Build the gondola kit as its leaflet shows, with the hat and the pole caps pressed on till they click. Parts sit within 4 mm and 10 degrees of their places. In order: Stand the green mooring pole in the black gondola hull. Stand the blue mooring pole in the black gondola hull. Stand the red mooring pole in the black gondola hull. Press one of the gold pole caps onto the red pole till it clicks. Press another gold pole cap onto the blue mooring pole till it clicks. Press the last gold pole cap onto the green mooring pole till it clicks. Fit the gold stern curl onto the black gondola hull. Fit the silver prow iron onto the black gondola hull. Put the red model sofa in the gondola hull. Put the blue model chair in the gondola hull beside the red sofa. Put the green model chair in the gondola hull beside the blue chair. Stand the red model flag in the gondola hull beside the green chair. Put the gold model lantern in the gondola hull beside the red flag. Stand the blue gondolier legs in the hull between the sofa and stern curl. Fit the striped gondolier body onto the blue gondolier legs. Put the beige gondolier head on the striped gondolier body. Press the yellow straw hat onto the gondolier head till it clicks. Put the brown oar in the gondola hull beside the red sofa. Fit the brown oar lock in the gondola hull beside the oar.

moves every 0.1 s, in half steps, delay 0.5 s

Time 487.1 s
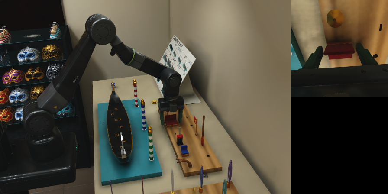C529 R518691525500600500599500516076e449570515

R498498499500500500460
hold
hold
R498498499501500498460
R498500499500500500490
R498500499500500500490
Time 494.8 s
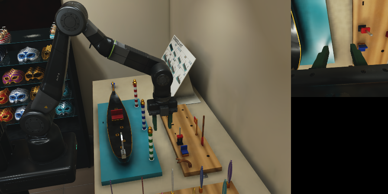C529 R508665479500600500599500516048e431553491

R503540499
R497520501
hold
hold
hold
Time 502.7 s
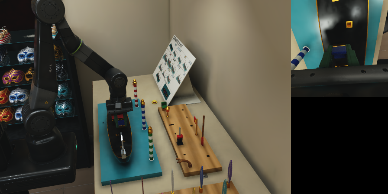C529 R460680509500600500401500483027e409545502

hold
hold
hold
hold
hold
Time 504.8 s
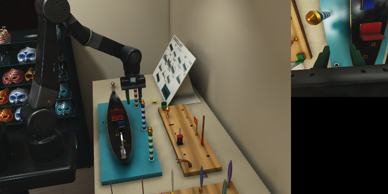C529 R477665537500600499401499483044e410547509

R580532541
R556552528
R529556513
R510546503
R499528497
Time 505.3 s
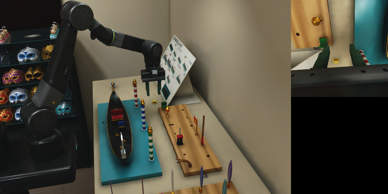C529 R501667555499600500401499483048e428558522

hold
hold
hold
hold
hold
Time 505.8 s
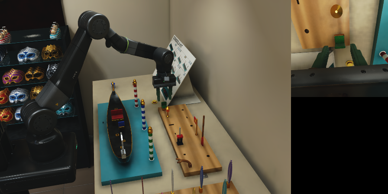C529 R512679560500600500401500483048e441569530

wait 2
R497512496
R498528495
R500540496
R499542497
R498536499
R498524499500500500460
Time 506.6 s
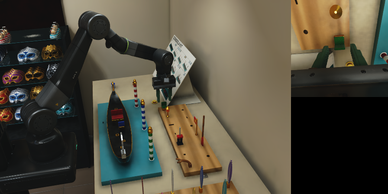C529 R512680560500600500401500483048e441570530

R496512498500500500460
R496504498500500500460
R498498499
hold
R499498497500500500466
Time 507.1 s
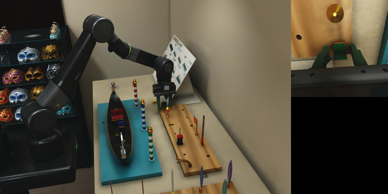C529 R512690560500600500401500483048e445574532

R499498497
hold
R499494497
R499478497
R499460497501498498500
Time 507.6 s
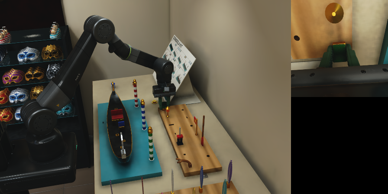C529 R512692560500600500401499483027e445575533

R497444496501480498500
R492436493500460500500
R483432489500446500500
R474434481500438500500
R461444472500436500500
R451456465499436502500
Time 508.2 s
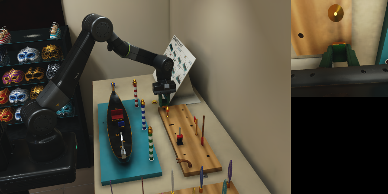C529 R512686560500600500402500481027e444573532

R444470461500436500500
R440482456500436500500
R438490455500434500500
R438494455499434502500
R440494452499436502500
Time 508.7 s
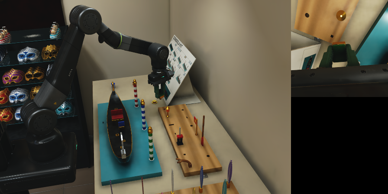C529 R506670555500600500426500433027e434563525

R443494449500436500500
R444492447500436500500
R445492446498436499500
R450494441500434500500
R454494439500434500500
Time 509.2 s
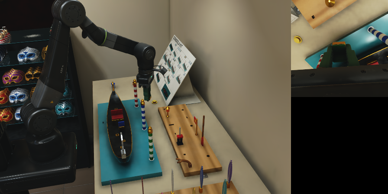C529 R489666544500600500478500402027e422553516

R456494438500436500500
R459492437497436501500
R463494434497436501500
R465494434500434500500
R466496432500434500500
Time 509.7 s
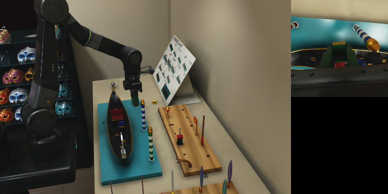C529 R475665529500600501538500408027e410546507

R466500432500436500500
R468508433498436499500
R470520438498434499500
R476538451499436502500
R484552466499442502500
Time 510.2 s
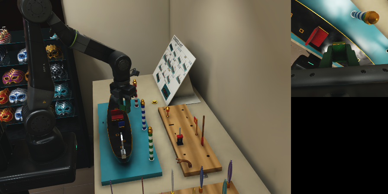C529 R465663512500600501584500446027e399542497

R492550485498460499500
R497538496499482497500
R498520499500494500500
R500504500
hold
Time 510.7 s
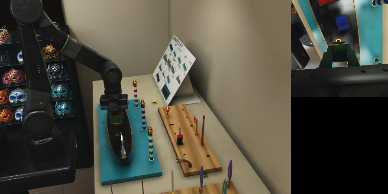C529 R457669496500600501600500503027e395541492

hold
hold
hold
R500500500
R499502502
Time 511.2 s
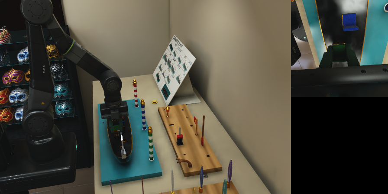C529 R457676495500600500599500517027e402543494

hold
R500500500
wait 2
R500502500
R499506502503500499500
R499510502504500500500
R499510502504500500500
R500510500
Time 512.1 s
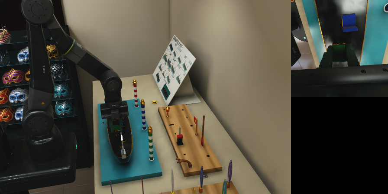C529 R457676495500600500599500517027e403543494

R498508499
R497510501
R499510502
R499510502
R499510502
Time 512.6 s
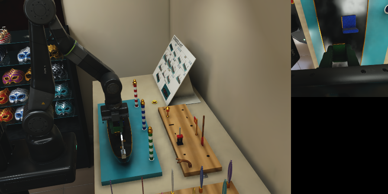C529 R457678496500600503599500517027e405543495

R499510502
hold
hold
R500500500500500500500
hold
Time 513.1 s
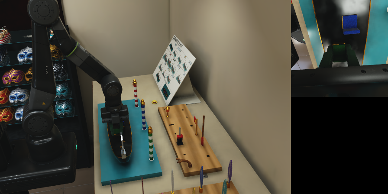C529 R457681495500600502599500517027e407544496

hold
hold
R500500500500500500517
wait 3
R498494499
R498478499502500501500
R498460499
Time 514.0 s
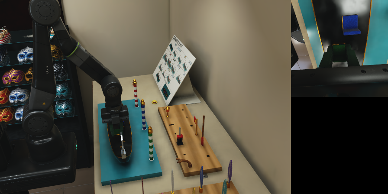C529 R457681495500600502599500517029e408544496

R498448499
R507446499
R537450504
R569460510498500499479
R594476514
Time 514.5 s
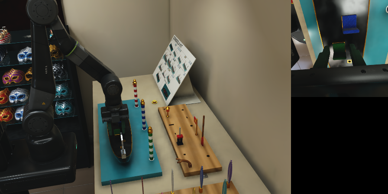C529 R457678495499600503599500516044e406544495

R602488517
R607494517
R605496516
R605496516
R605496516498500499500
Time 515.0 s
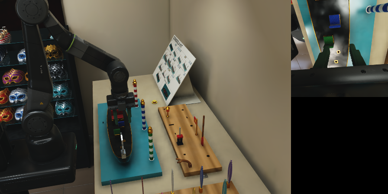C529 R467666497500600502599500517044e400542493

R605496516
R605496516
R603494515
R602494517
R602496517498500499500
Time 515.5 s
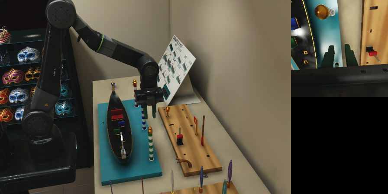C529 R496664501499600502599500517023e421549497

R601498516
R590504514
R571510511
R540520506
R512524502
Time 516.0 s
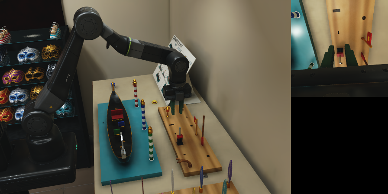C529 R525663505499600501599501517023e441560501

R498516499
hold
hold
hold
hold
